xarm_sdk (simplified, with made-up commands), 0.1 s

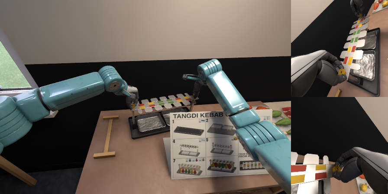R 663 -348 179, 0 0 -100, 85 -52 0, 15, tips 16 32 124, 24 62 125, 7 62 126. L 606 13 180, -1 0 -100, -88 48 1, 15, tips 16 -32 124, 23 -62 125, 7 -62 125. Base. Head -6 36. Camera 153 -8 563, 80 -8 -59, -10 -99 0
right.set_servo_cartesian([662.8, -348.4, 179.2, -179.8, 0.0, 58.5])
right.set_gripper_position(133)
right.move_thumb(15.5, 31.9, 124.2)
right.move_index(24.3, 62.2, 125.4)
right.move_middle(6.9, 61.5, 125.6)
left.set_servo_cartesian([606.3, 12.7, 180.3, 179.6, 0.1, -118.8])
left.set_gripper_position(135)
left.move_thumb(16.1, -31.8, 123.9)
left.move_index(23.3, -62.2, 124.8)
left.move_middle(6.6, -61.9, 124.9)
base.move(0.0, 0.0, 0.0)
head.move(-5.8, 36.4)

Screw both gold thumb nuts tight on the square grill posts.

right.set_servo_cartesian([662.8, -348.5, 179.8, -179.9, 0.3, 35.4])
right.set_gripper_position(1)
right.move_thumb(17.0, 49.9, 117.7)
right.move_index(22.6, 52.9, 122.4)
right.move_middle(5.9, 52.6, 121.2)
left.set_servo_cartesian([607.2, 12.0, 180.9, 179.7, -0.1, -142.0])
left.set_gripper_position(5)
left.move_thumb(17.1, -48.8, 117.9)
left.move_index(21.9, -53.8, 122.3)
left.move_middle(6.3, -54.0, 121.4)
